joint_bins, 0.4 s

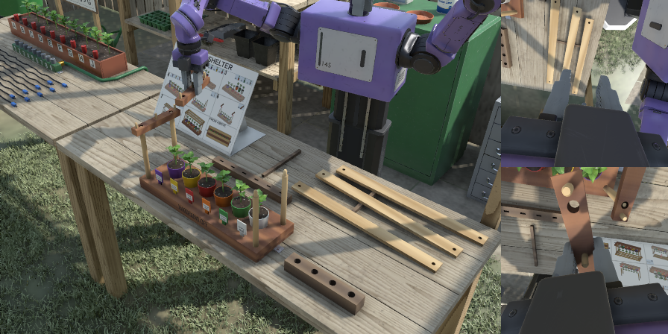R joints 133 56 56 94 -30 -113 61, 513 -322 307, -1 0 -100, 13 -99 0, 25. L joints 155 31 81 91 30 -149 30, 310 102 563, 0 0 -100, -99 17 0, 36. Torso joints 814. Base. Camera 1600 546 1008, -69 -43 -58, -52 85 -1

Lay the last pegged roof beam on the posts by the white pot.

128 128 128 128 128 128 128 46 128 128 128 128 128 128 128 98 128 128 128 175
